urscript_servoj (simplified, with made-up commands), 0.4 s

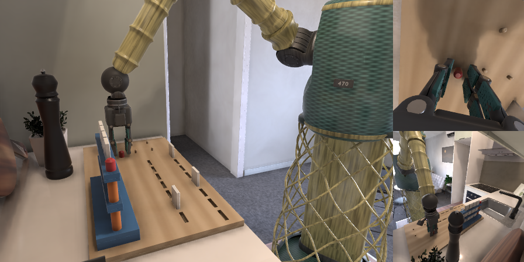R joints 130 19 -20 94 7 -33 86, 715 -559 48, 0 0 -100, -88 48 0, 31. Torso joints 729. Base. Camera 1230 187 381, -74 -60 -30, -63 78 0
servoj([2.2631, 0.3332, -0.3475, 1.6459, 0.1204, -0.5762, 1.4932])
rq_move(185)
set_torso([0.729])
set_base([0.000, 0.000, 0.0000])

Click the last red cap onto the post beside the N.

servoj([2.2462, 0.3377, -0.3413, 1.6409, 0.1239, -0.5641, 1.4910])
set_base([0.000, 0.000, 0.0002])
